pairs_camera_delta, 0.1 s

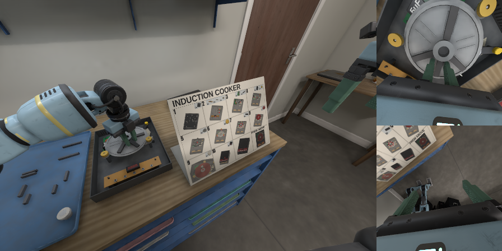R 380 -48 289, 0 76 65, 99 -8 10, 110. L -234 61 513, 0 76 65, 55 -55 63, 23. Base. Camera 1306, 0 -76 -65

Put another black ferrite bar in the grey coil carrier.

R: position x=+0 y=+0 z=+0 | L: position x=-9 y=-12 z=-24 rotation rx=+0.0 ry=+0.8 rz=+0.7 | base forward=+0 left=+0 turn_left=+0.0
